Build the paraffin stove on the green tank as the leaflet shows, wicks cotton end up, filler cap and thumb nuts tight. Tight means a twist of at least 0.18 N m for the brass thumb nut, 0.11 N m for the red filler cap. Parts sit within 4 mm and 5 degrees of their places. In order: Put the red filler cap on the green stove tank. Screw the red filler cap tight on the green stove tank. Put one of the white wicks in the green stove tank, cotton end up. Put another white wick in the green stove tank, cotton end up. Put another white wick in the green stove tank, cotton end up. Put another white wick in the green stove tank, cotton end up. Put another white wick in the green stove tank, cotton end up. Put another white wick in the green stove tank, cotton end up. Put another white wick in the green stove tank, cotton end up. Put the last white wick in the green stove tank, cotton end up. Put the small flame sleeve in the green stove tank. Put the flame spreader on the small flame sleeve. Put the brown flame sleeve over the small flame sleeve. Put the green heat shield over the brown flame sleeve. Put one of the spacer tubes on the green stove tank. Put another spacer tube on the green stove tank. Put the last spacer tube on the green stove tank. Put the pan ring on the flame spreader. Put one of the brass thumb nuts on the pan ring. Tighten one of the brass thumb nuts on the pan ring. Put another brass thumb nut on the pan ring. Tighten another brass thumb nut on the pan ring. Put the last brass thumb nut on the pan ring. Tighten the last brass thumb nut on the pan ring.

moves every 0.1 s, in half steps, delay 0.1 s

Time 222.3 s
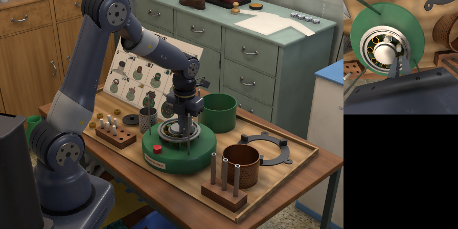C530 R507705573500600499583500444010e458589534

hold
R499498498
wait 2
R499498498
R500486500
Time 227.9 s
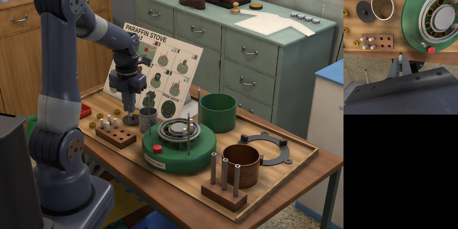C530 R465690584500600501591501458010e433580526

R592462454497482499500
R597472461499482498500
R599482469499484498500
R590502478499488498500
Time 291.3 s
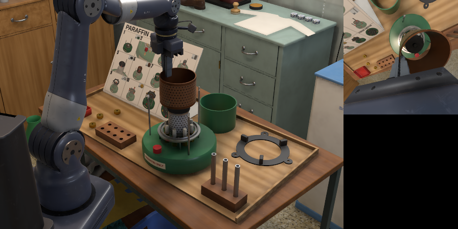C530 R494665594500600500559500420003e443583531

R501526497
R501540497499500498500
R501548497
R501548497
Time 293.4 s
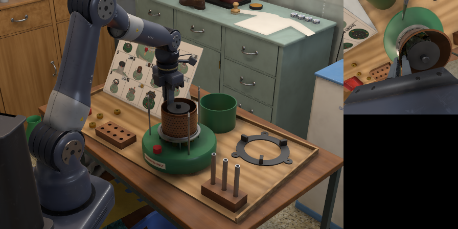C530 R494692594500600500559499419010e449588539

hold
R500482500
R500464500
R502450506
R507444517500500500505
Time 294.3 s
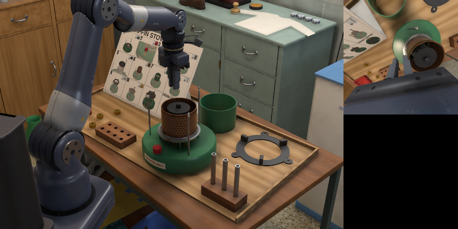C530 R503681608501600499556499417015e453592545

R579528557500508500500
R588532546502508499503
R593536529502508499500
R595538516502508499500
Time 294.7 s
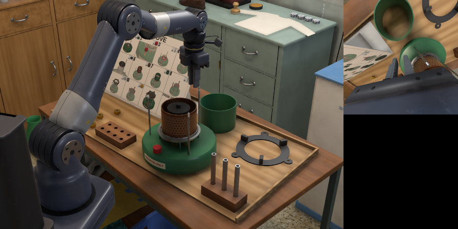C530 R521688618500600499551499414018e467607557

R597540501502508499500
R593540489502508499500
R577540480500506500500
R558540477499504498500
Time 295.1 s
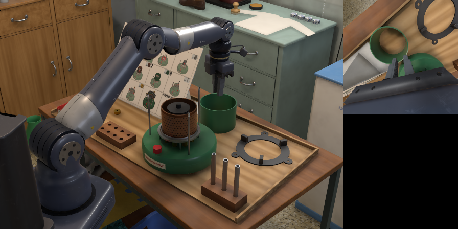C530 R539696617500600500546500411018e478619560

R533534485501504497500
R514524491
R503512495
hold
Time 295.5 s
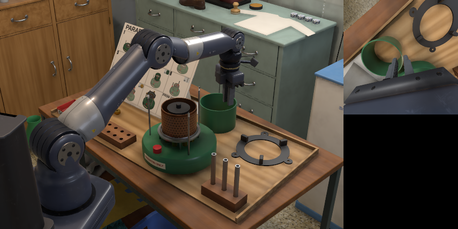C530 R546702614500600500544500410018e483627560

hold
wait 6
R499504496
R499514496
R499526496
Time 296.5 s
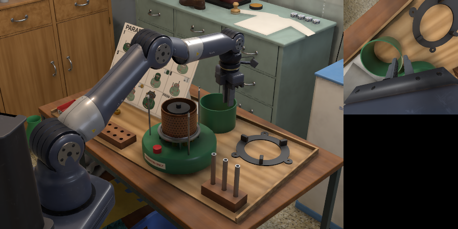C530 R546703614500600500544500410018e483626560

R499532496498500501500
R499526496
R499514498
R499506498
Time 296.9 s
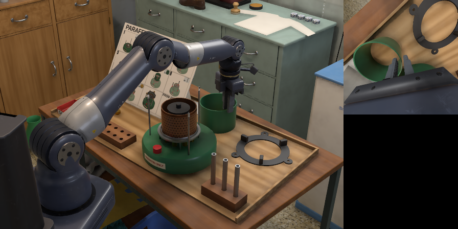C530 R546710614500600499544499410018e484629560

hold
hold
R497496499500500500482
hold
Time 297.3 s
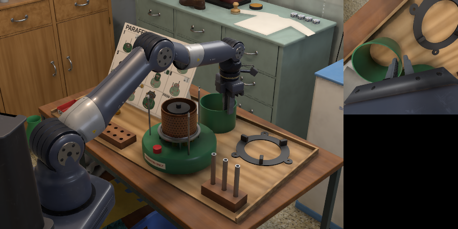C530 R546711614500600499544499410018e485629561

R499498498
hold
hold
hold
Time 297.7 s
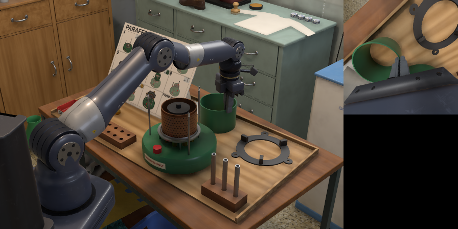C530 R546710614500600499544499410003e485629561

hold
hold
R499500496
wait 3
R499484498
R499464496
R500434494502498499500
R505410490502494499500
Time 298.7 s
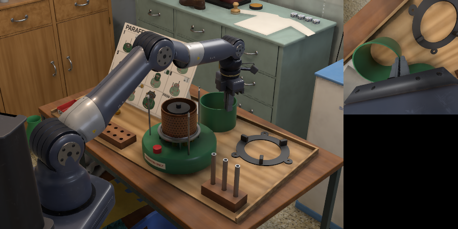C530 R546706613500600499545499411003e484626559

R510398480502492499500
R514398472500492500500
R516400464501492502500
R516408457501492502500
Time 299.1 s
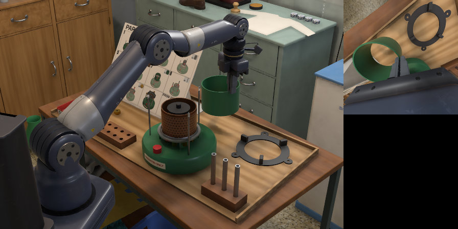C530 R549684609500600499550499413003e483621555

R515410447502490499500
R513412441502490499500
R510414434500490500500
R505422429500490500500
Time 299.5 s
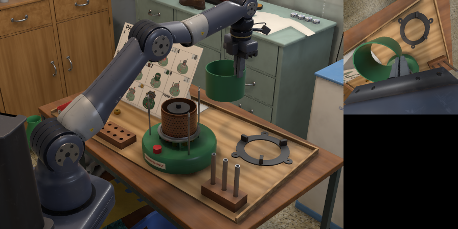C530 R552667599500600500555500417003e483616550

R493430425500490500500
R479434421500488500500
R457448423500488500500
R436464430500490500500
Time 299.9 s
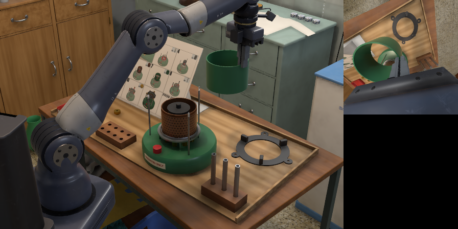C530 R551651582500600500563500422003e479605540

R417482444500490500500
R406500461501490502500
R402518481501492502500
R404528495501494502500
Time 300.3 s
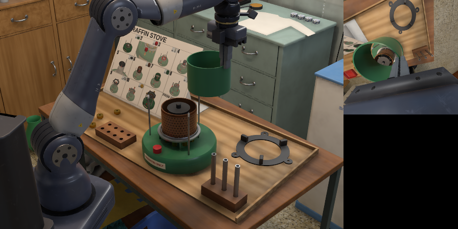C530 R532648570500600500569500428003e456586526

R417536503501494502500
R437540507501494502500
R462536506
R482524504
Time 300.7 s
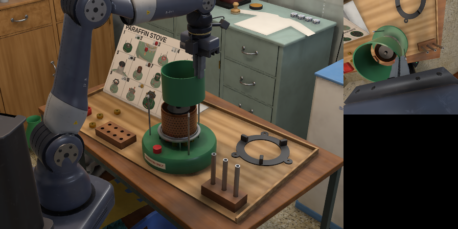C530 R515657571500600500572500431003e447582523

R494510500
hold
hold
R500498500
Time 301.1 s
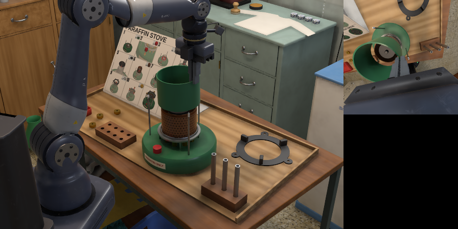C530 R514659571500600500572500431003e447582523

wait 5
R500498500
hold
hold
hold
R500512500
R500526500
R499538498501500502500
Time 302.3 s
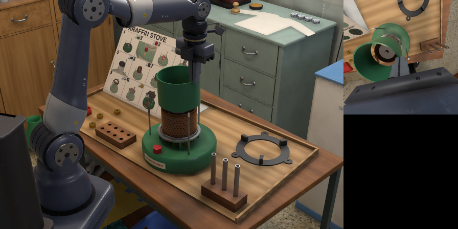C530 R514660571500600500572500431003e447583524

R499546498
R500548500
R500544500503500501500
R499540498
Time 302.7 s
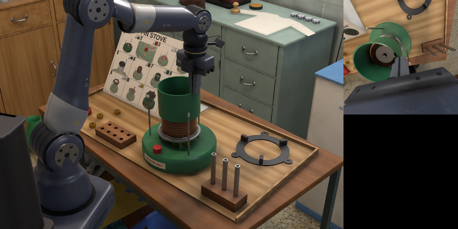C530 R515670571499600500572500431003e450584525

R499538498501500502500
R498534501
R500530500501500502500
R499526498
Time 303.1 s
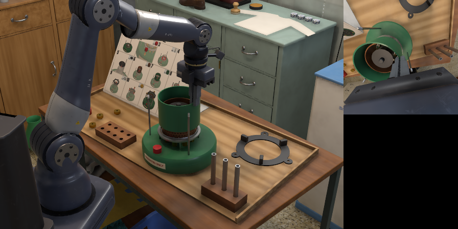C530 R515679571498600500572501431003e453585527

R499524498
R498520501
R498516501
hold
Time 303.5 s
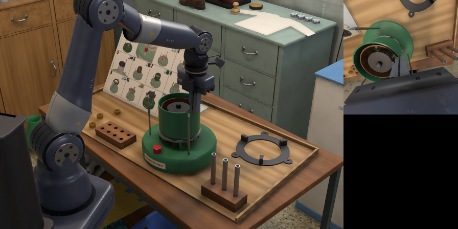C530 R515685571498600500572502431003e455586529

R499500498
hold
hold
R500498500500500500514
R500498500500500500507
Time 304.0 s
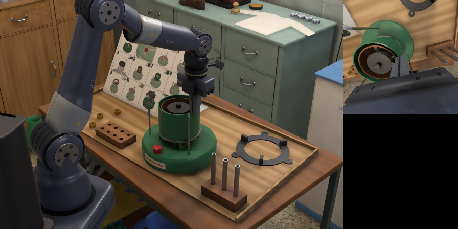C530 R515686571498600500572502431003e455586529

hold
R499500498
hold
hold
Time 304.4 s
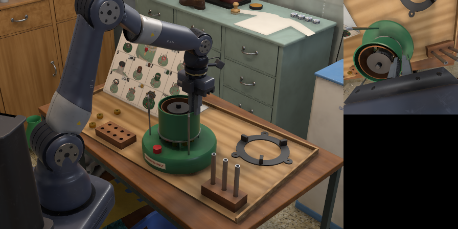C530 R515686571498600500572502431010e455586529

R497484499
R501468497500500500503
R513458488
R527458473500500500507
R542472447
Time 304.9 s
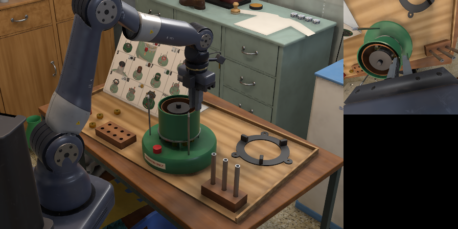C530 R517679570498600500572502431017e454585526

R550494425499500498507
R545510410
R533518406
R519524402499500498500
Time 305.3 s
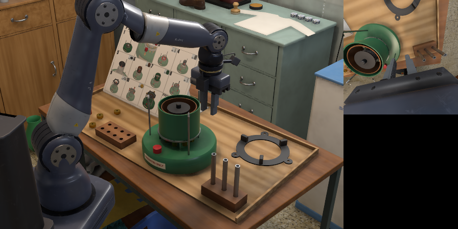C530 R525678556498600501572502431027e456585522

R508530405
R496538422
R492542442497500499504
R492536469
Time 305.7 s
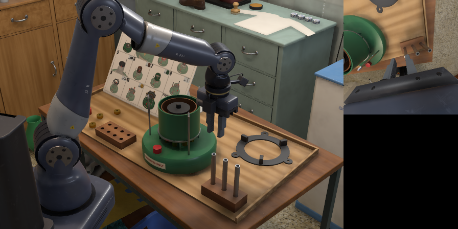C530 R527686534499600501572501431027e457585515

R494526487
R497512497499500498497
hold
R500500500
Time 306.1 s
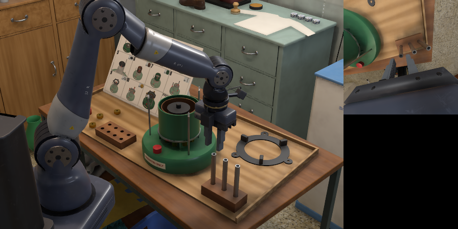C530 R526691531500600500572500431028e458585515

hold
hold
hold
R498514501
R500528500
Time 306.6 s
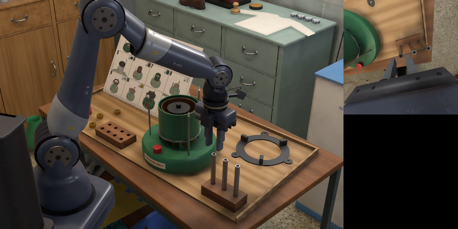C530 R527691531500600500572500431028e458585515

R499538498
R499542498
R500542500
R500534500
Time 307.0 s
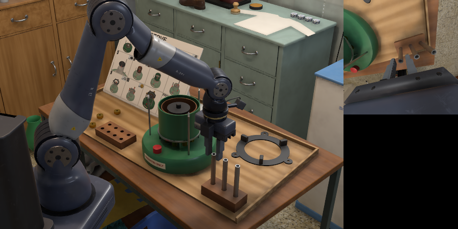C530 R527700531500600500572500431028e463587516

R498528501
R498520501
R500510500
hold
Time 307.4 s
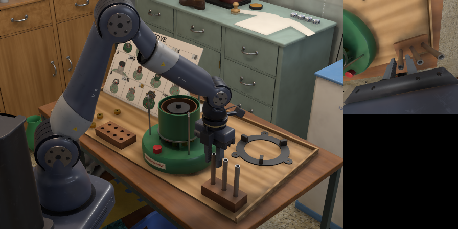C530 R527706531500600500572500431028e467589517

hold
R497500499500500500472
hold
hold
R500498500
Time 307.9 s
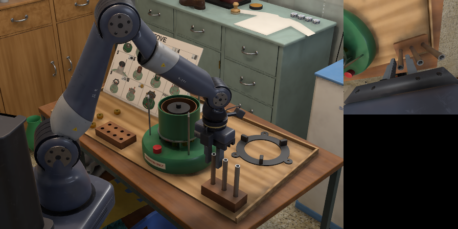C530 R527706531500600500572500431028e466589517

hold
hold
hold
hold
